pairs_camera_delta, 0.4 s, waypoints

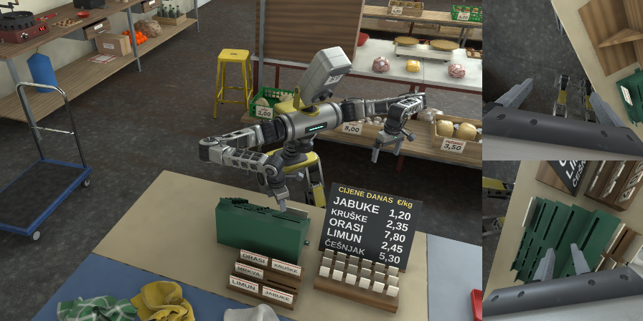R 154 172 1466, 20 74 64, 28 59 -76, 32. L 610 -21 1613, 0 81 59, -90 26 -35, 110. Base. Camera 1235, 0 -81 -59

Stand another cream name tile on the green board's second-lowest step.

R: position x=-26 y=+25 z=-34 rotation rx=+0.7 ry=+31.6 rz=+25.9 | L: position x=+0 y=+0 z=+0 | base forward=+0 left=+0 turn_left=+0.0
